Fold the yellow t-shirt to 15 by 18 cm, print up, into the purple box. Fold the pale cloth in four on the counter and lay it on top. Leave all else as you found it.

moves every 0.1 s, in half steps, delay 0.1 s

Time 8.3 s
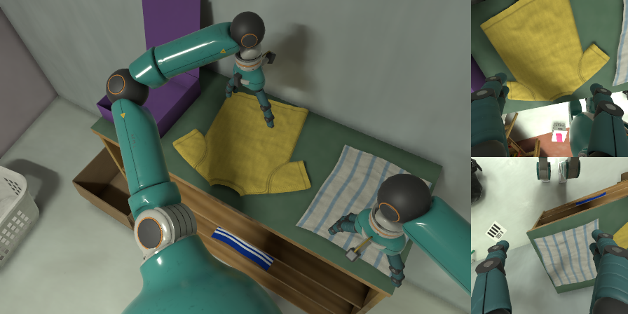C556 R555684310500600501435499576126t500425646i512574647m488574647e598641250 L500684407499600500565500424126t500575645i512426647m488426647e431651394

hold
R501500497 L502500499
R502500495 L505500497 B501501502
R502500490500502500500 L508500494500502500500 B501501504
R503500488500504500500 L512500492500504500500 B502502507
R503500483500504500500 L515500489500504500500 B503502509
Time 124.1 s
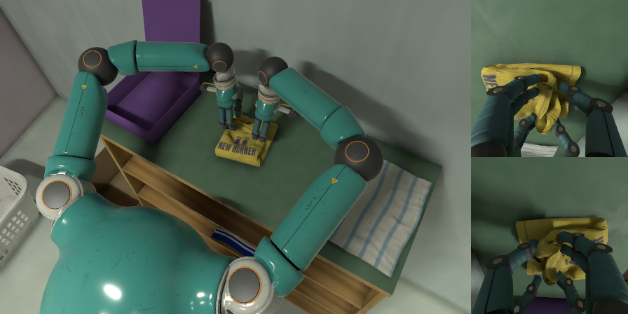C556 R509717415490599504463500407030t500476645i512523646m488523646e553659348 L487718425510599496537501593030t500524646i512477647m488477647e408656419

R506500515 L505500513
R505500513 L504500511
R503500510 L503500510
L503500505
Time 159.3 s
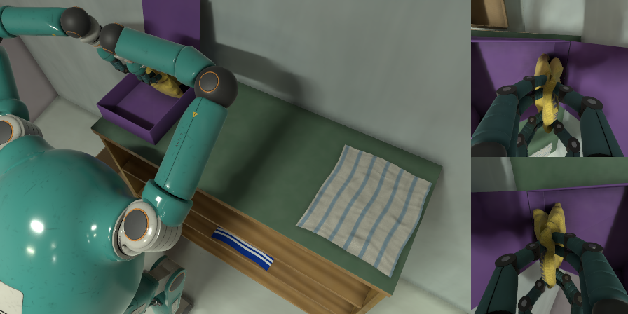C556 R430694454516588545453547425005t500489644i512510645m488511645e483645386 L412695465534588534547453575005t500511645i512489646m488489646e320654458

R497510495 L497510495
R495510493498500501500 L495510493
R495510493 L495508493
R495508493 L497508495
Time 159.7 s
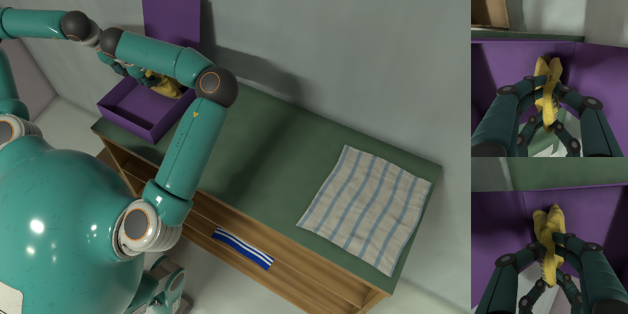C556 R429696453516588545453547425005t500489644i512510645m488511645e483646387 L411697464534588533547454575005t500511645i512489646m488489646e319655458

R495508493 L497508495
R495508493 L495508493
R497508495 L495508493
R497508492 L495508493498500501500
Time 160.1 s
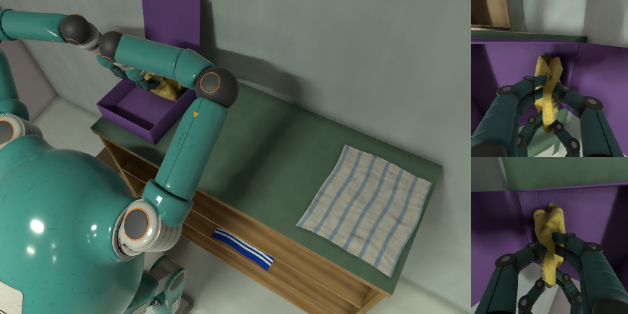C556 R428698452516588545453547425005t500489644i512510645m488511645e483646387 L410699463534588533547454575005t500511645i512489646m488489646e318655458

R497508492 L495510493
R495508493 L495510493
R495508493 L495508493
R495508493498500501500 L497508492
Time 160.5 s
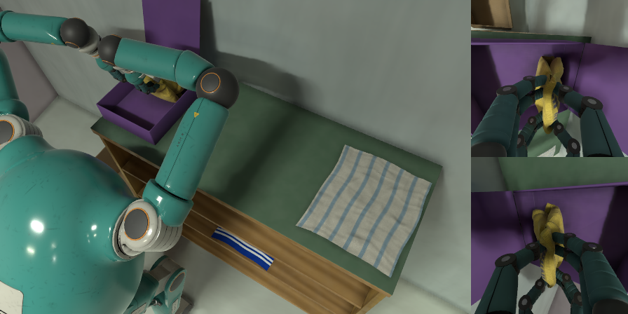C556 R427700450516588545453547425005t500489644i512510645m488511646e483647387 L409701461533589533548454575005t500511645i512489646m488489646e317656457

R498508494 L497508492
R497508492 L495508493
R495508493 L495508493498500501500
R497510495498500501500 L497508495
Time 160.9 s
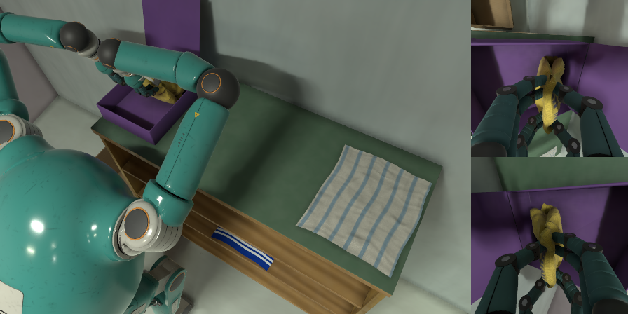C556 R426702449515588544453546425005t500489644i512510645m488511646e483647387 L408703460533589532548455575005t500511645i512489646m488489646e317656457

R497510495 L497510495498500501500
R497510492498500501500 L497510495498500501500
R495510493497500500500 L495510493497500502500
R497508495496500501500 L495510493
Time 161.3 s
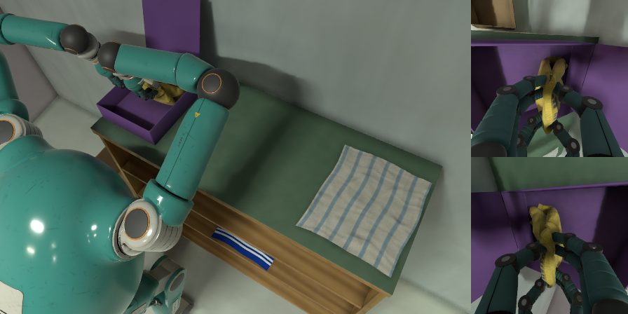C556 R425704447515589543452544424005t500489644i512510645m488511646e483648388 L408705459532590531548457576005t500511645i512489646m488489646e317657458

R497508495497500502500 L497510495497500502500
R498508494 L497508495
R498510494498500501500 L497508495498500501500
R497510495497500502500 L495508493498500501500
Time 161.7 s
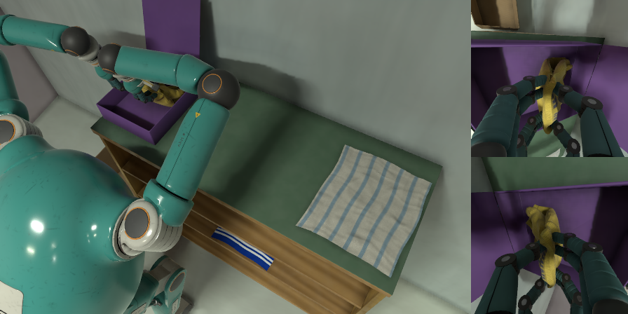C556 R425706446514590541452542423005t500489644i512510645m488511646e484649388 L407707457531590530549458577005t500511645i512489646m488489646e317657458

R497508495 L497510495497500502500
R497508495497500502500 L497510495
R495508493 L498508494497500502500
R495510493498500501500 L495508493
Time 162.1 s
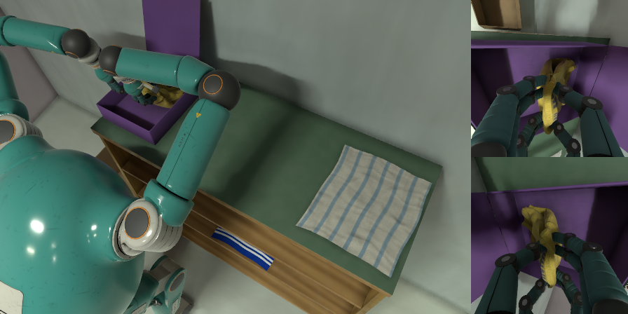C556 R424708445512591539451540422005t500489644i512510645m488511646e484650389 L406709456530591528549461578005t500511645i512489646m488489646e317658458

R497510495498500501500 L497510495497500502500
R497510495497500502500 L497510495
R497506495 L498508497
hold
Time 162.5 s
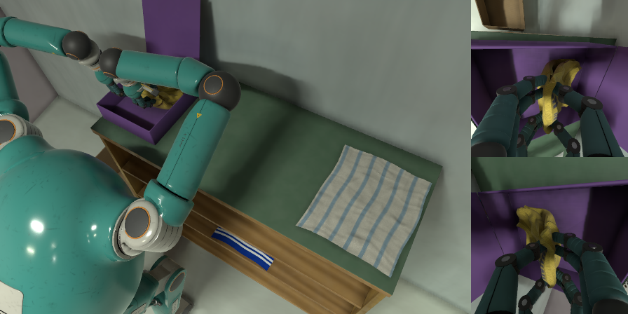C556 R423710444511592538451538422005t500489644i512510645m488511646e484651389 L405711455529592526549462578005t500511645i512489646m488489646e317658458

hold
R500500500
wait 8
R499502498 L499500496498502501500
R498504497498500501500 L498502494
R497504492 L495504493498500501500
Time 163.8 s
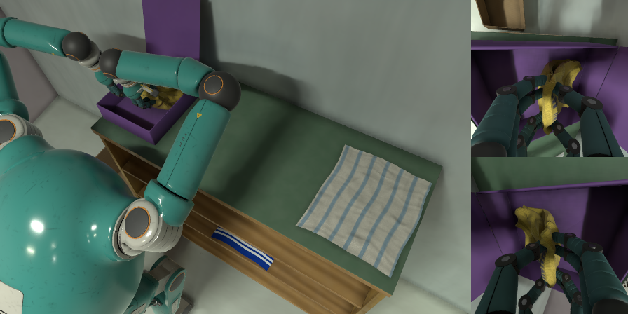C556 R423710443511592538451538422005t500489644i512510645m488511646e484651389 L405711455528592526550463578005t500511645i512489646m488489646e316658458

R496504491498502501500 L494504492
R494504492497502502500e497496500 L494504492497500500500
R494504492e497496500 L494504492496500501500
R494504492498500501500e497496500 L493504490
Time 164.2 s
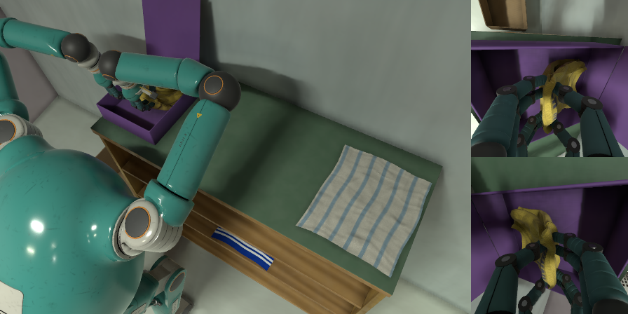C556 R422711442510593536450536421005t500489644i512510645m488511646e484651389 L404712453528593525550464579005t500511645i512489646m488489646e316658458

R495506489496500501500 L495504489497502502500
R495506489 L496504491
R494504492497500502500 L494504492497500502500
R494504492495500503500 L494502492495500503500
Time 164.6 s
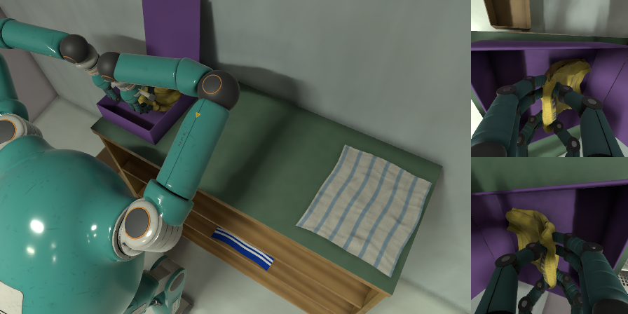C556 R421712440510594534450534421005t500489644i512510645m488511646e483651390 L403713451527594522551466579005t500511645i512489646m488489646e315659457

R494504492493500505500 L496502491493500505500
R494504492493500505500 L496502491495500503500
R494502492495500503500 L495504493495500503500e500492497
R495500493497500502500 L497502495495500503500
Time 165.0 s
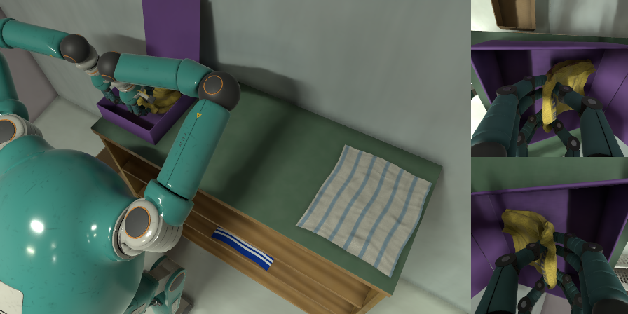C556 R419713438507595530448529419005t500489644i512511645m488511646e484652390 L401713449524595518552471581005t500511645i512489646m488489646e316658457

L498500497
hold
hold
Lt500489495i500509497
R501500502498500501500t500510496m500492497 L501500502t500491496i500508497m500508497
